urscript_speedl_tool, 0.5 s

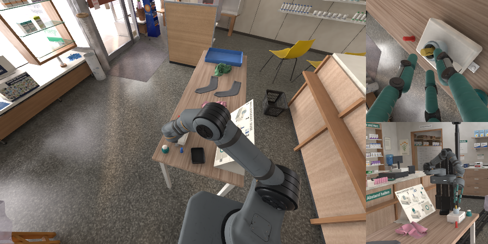R -24 706 535, 8 76 65, 81 33 -49, 34. Base. Camera 863, 0 77 64, 100 0 0

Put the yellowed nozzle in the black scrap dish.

speedl(in_tool([0.021, -0.017, 0.090, 0.00, 0.00, 0.00]), a=5)
rq_move(186)
set_base([0.000, 0.000, 0.000])
